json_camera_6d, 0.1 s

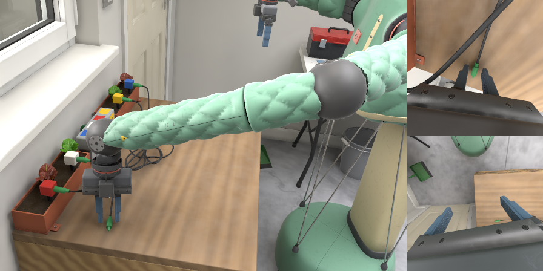R 211 -349 1417, -8 85 51, 4 52 -86, 110. L -232 198 974, -5 93 36, 99 0 14, 30. Camera 710, 8 -86 -51
{"right": {"position": [0.211, -0.349, 1.417], "rotation": [0.996, 0.047, 0.070, 0.036, 0.517, -0.855], "gripper": 0.110}, "left": {"position": [-0.232, 0.198, 0.974], "rotation": [-0.135, -0.361, 0.923, 0.989, 0.000, 0.145], "gripper": 0.030}}

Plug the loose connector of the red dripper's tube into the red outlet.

{"right": {"position": [0.211, -0.350, 1.417], "rotation": [0.996, 0.048, 0.071, 0.035, 0.517, -0.855], "gripper": 0.110}, "left": {"position": [-0.232, 0.207, 0.977], "rotation": [-0.135, -0.362, 0.923, 0.990, -0.001, 0.144], "gripper": 0.000}}
